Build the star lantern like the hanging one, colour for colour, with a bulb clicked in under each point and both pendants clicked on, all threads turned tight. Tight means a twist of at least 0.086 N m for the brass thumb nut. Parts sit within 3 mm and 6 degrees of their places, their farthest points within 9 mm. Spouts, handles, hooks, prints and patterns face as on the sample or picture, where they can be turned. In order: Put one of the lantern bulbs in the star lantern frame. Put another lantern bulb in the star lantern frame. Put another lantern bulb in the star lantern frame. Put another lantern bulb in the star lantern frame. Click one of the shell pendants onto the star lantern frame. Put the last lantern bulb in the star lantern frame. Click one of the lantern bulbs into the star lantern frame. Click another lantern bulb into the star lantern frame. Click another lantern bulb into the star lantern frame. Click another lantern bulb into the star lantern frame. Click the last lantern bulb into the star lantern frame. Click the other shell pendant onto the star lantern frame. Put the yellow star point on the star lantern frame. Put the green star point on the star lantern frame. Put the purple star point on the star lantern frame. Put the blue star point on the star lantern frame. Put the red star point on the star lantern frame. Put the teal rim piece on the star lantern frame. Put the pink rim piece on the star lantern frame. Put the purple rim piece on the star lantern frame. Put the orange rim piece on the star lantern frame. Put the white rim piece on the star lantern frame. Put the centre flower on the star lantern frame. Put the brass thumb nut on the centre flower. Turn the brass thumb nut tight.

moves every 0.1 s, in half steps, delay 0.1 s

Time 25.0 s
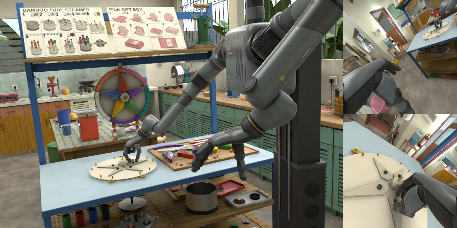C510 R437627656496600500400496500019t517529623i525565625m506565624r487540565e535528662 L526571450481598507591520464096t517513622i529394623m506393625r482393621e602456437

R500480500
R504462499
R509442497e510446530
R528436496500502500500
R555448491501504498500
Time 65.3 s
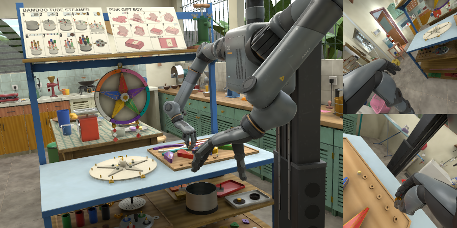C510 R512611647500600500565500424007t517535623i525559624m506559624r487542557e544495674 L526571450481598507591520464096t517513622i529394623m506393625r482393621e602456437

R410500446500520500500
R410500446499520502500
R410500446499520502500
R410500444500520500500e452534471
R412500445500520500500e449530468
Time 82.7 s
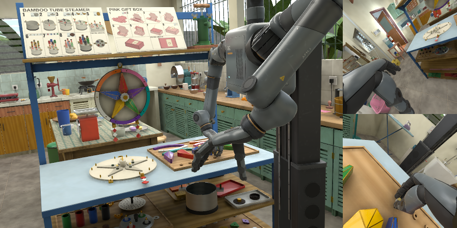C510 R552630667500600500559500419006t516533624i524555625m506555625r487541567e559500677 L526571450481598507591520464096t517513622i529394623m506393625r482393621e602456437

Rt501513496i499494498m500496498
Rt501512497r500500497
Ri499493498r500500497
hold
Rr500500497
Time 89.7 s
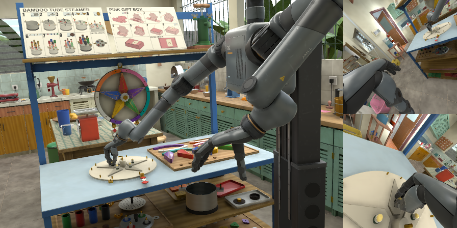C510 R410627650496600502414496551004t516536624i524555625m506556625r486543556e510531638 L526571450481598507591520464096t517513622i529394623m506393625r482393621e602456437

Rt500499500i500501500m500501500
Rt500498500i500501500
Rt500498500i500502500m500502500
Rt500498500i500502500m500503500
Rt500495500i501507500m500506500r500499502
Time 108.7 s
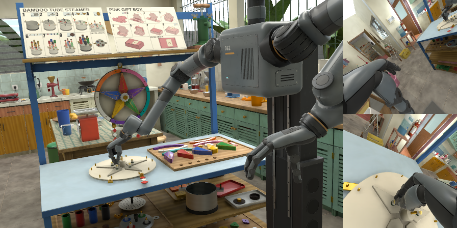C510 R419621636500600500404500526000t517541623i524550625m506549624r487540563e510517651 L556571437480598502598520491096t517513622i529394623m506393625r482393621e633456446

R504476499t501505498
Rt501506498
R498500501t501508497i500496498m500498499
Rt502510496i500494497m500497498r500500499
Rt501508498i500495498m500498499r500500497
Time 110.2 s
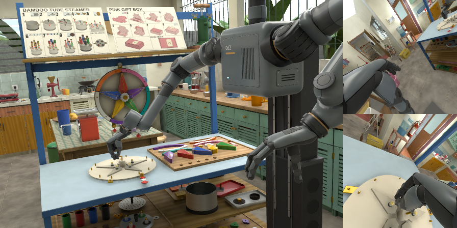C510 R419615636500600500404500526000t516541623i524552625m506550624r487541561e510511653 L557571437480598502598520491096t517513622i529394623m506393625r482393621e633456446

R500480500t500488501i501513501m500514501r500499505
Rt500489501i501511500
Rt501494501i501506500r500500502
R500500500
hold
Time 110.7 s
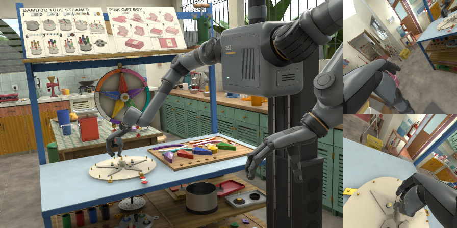C510 R419612636500600500404500526019t517529624i525565625m506564625r487540566e510508654 L557571437480598502598520491096t517513622i529394623m506393625r482393621e633456446

hold
hold
hold
R499500502
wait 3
B500500496
B500500486
B500500471
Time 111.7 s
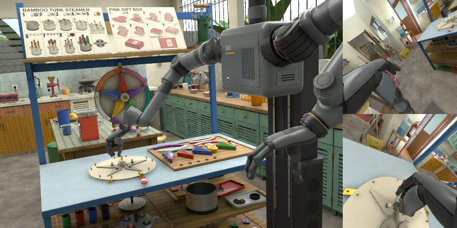C510 R419611636500600500404500527019t517529624i525565625m506564625r487540566e510508655 L556571437480598502598520491096t517513622i529394623m506393625r482393621e633456445

R501502504 B500500456
L497500503 B500500444
R503502505 B500500436
B500500430
B500500427
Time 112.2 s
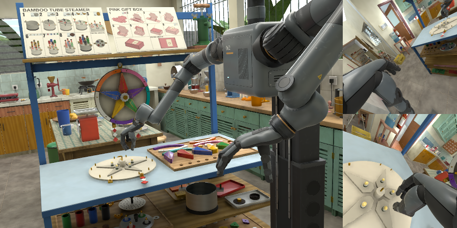C510 R436612664500600500409500542019t517529624i525565625m506564625r487540566e529508666 L537571444481598505595520475096t517513622i529394623m506393625r482393621e615456439

B500500426
B500500430
B500500436
B500500445
B500500455
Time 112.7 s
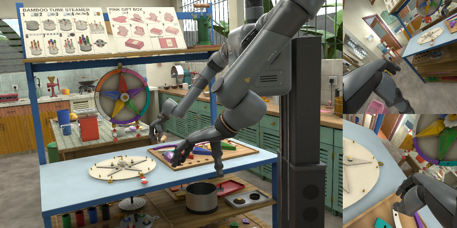C510 R472612700500600499424500565019t517529624i525565625m506564625r487540566e561508678 L511571461483598510585520451096t517513622i529394623m506393625r482393621e584456436

B500500469
R499498498 L501500496 B500500484
R495498496
L501500496 B500500500
B500500498
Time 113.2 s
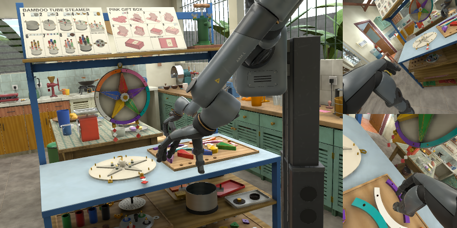C510 R487612711500600499431500572019t517529624i525565625m506564625r487540566e575508680 L502571469484598512579520442096t517513622i529394623m506393625r482393621e573456437

B500500495
B500500493
B500500490
B500500489
B500500488
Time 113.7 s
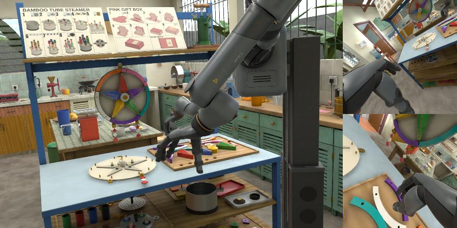C510 R490612713500600500432500573019t517529624i525565625m506564625r487540566e576508680 L501571471484598512578520441096t517513622i529394623m506393625r482393621e571456438

L500500500 B500500488
B500500486
B500500485
B500500484
B500500484
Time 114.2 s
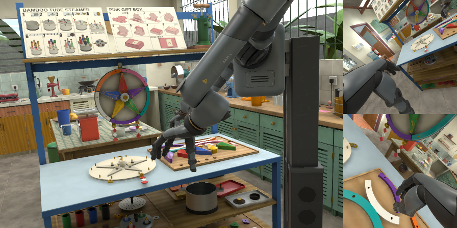C510 R498612717500600500436500577019t517529624i525565625m506564625r487540566e583508681 L497571475485598513575520437096t517513622i529394623m506393625r482393621e565456439

B500500483
B500500483
B500500483
B500500483
B500500482
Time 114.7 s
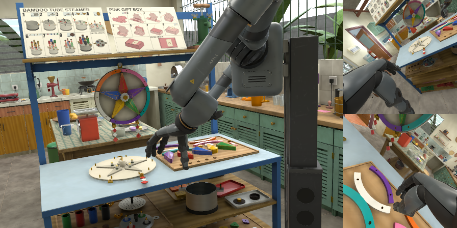C510 R509612723500600500441500581019t517529624i525565625m506564625r487540566e591508681 L492571481486598514571520433096t517513622i529394623m506393625r482393621e558456440

B500500482
B500500483
B500500484
B500500485
B500500485
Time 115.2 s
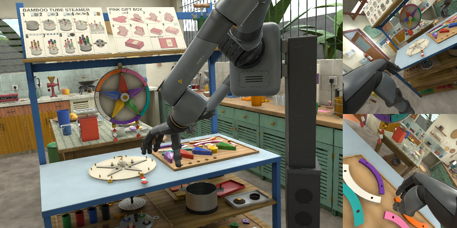C510 R520612728500600500446500584019t517529624i525565625m506564625r487540566e600508680 L488571488486598515567520428096t517513622i529394623m506393625r482393621e551456443

B500500486
B500500488
B500500489
B500500491
B500500492
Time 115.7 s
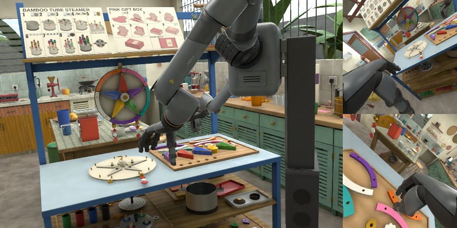C510 R529612731500600500450500587019t517529624i525565625m506564625r487540566e606508680 L485571493487598515563520425096t517513622i529394623m506393625r482393621e546456445

B500500494
B500500495
B500500496
hold
hold
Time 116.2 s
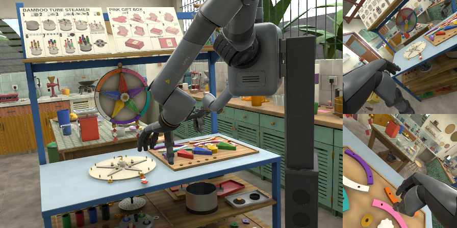C510 R533612732500600500452500588019t517529624i525565625m506564625r487540566e609508679 L484571495488598516561520423096t517513622i529394623m506393625r482393621e543456446

hold
B500500499
hold
B500500498
B500500497
B500500496
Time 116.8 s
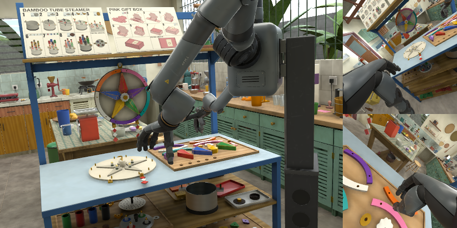C510 R534612733500600500453500588019t517529624i525565625m506564625r487540566e610508679 L483571496488598516561520423096t517513622i529394623m506393625r482393621e543456446

B500500495
B500500494
B500500494
B500500494
B500500494
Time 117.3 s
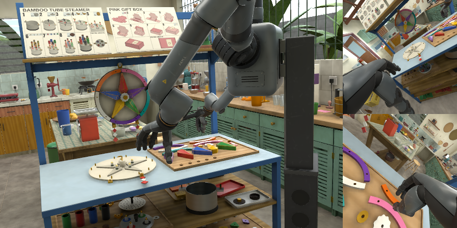C510 R537612733500600500454500589019t517529624i525565625m506564625r487540566e612508679 L482571497488598516559520422096t517513622i529394623m506393625r482393621e541456447

B500500493
B500500493
B500500493
B500500493
B500500492
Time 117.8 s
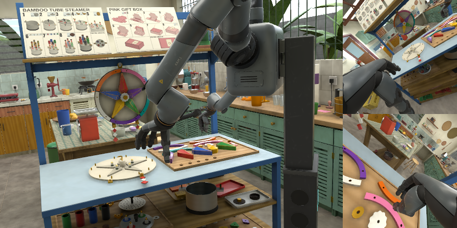C510 R542612735500600500457500590019t517529624i525565625m506564625r487540566e615508678 L481571500488598516557520421096t517513622i529394623m506393625r482393621e538456448

B500500491
B500500491
B500500491
B500500501
hold
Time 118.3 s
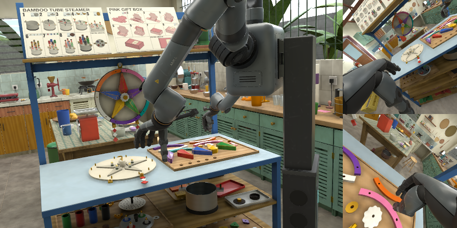C510 R548612736500600500460500591019t517529624i525565625m506564625r487540566e619508677 L479571504489598517555520419096t517513622i529394623m506393625r482393621e535456450

hold
hold
hold
hold
hold
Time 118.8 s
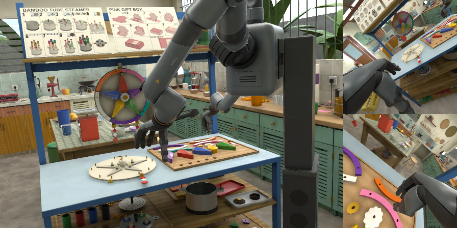C510 R546611736500600500459500591019t517529624i525565625m506564625r487540566e618508677 L480571503489598517555520419096t517513622i529394623m506393625r482393621e536456449

hold
hold
hold
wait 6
B500500502
B500500506
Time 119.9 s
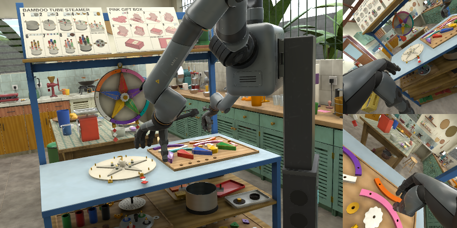C510 R546612736500600500459500591019t517529624i525565625m506564625r487540566e618508677 L480571503489598517556520419096t517513622i529394623m506393625r482393621e536456449

B500500509
B500500510
B500500499
R508498500500498500500
R520500502500494500500 L499500504
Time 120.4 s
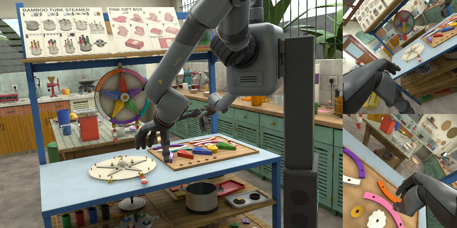C510 R543611735500600500457500590019t517529624i525565625m506564625r487540566e615508678 L481571501489598516557520420096t517513622i529394623m506393625r482393621e538456448

R532500503500486500500
R544500501500478500500
R554496500499470502500 L501498496
R561498497499464502500
R567500499500464500500
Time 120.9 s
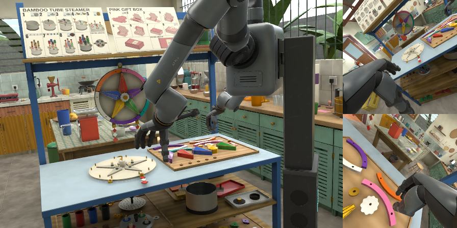C510 R555611735500600500441500581019t517529624i525565625m506564625r487540566e623504676 L480571502489598516556520420096t517513622i529394623m506393625r482393621e537456449

R571502500500464500500
R571502500500464500500
R571502500500466500500
R558516501499470502500
R544536501499476502500
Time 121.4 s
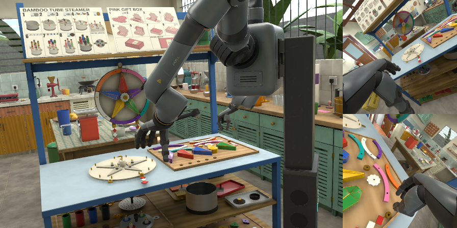C510 R574612736500600500418500557019t517529624i525565625m506564625r487540566e635506670 L480571502489598516556520420096t517513622i529394623m506393625r482393621e537456449

R527552500500486500500
R513558500498494499500
R502548501
R500530500500500500500
R500514500
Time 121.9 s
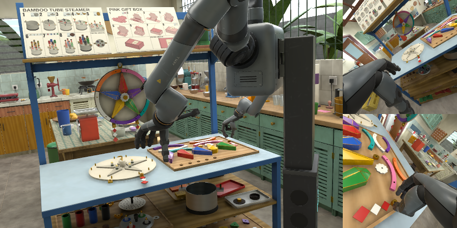C510 R579625735499600499413500548019t517529624i525565625m506564625r487540566e633519667 L480571502489598516556520420096t517513622i529394623m506393625r482393621e537456449

R500504500
hold
hold
R501510502
R501518502502500499500
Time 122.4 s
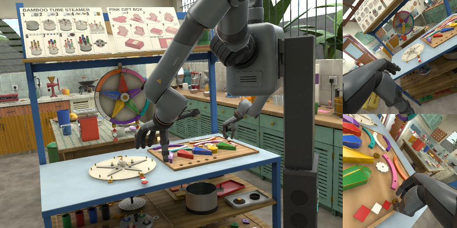C510 R579626736500600500413500548019t517529624i525565625m506564625r487540566e632521667 L480571502489598516556520420096t517513622i529394623m506393625r482393621e537456449

R500522500
R498518499
R500510500
hold
R500506500
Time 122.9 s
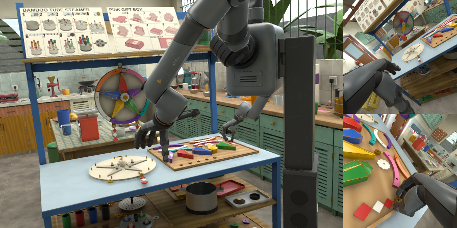C510 R579630736500600501413500548018t517529624i525565625m506564625r487540566e630525666 L480571501489598517556520420096t517513622i529394623m506393625r482393621e537456449

hold
Rt500504500i500497500m500497500
Rt500506500i500495500m500495500
Rm500495500
Rt500507500i500495500m500495500
Rt500502500i499495500m500495500
Rt500507498i500498499m500498499
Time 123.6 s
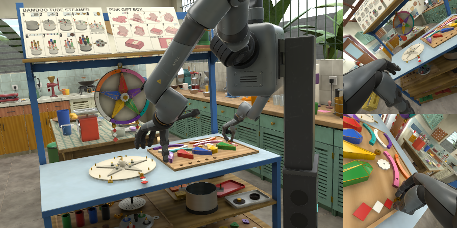C510 R580630736500600501413500549011t517532625i525560625m506559625r487540566e630525666 L480571501489598517556520420096t517513622i529394623m506393625r482393621e537456449

Rt501514495i500495498m500495497r500500498
Rt502522492i499492497m500493496r500500497
Ri499491497m500492496
Rt503520493i499489496m500491496r500500497
Rr500500497
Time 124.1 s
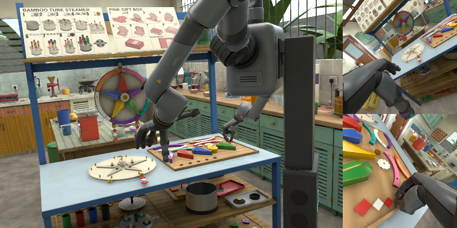C510 R579630736500600501412500548007t517535623i525560625m506559624r487540564e630525666 L480571501489598516556520420096t517513622i529394623m506393625r482393621e537456449

hold
Rr500500497
hold
R502500501
R502492501r500501498
R500478500
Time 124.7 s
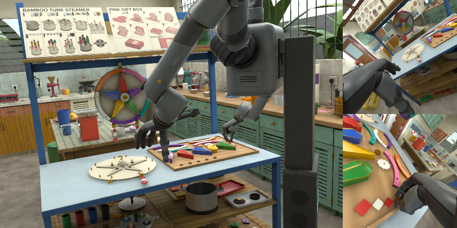C510 R580630736500600501412500548007t517535624i525559625m506558624r487540559e630525666 L480571501489598516556520420096t517513622i529394623m506393625r482393621e537456449

R500452500t501513495i499493497m500494497r500501498
R500434500r500501498
R500432500t501514495i499492497m500493497
R499442498t501514496i499492498m500494498r500501499
R498460499
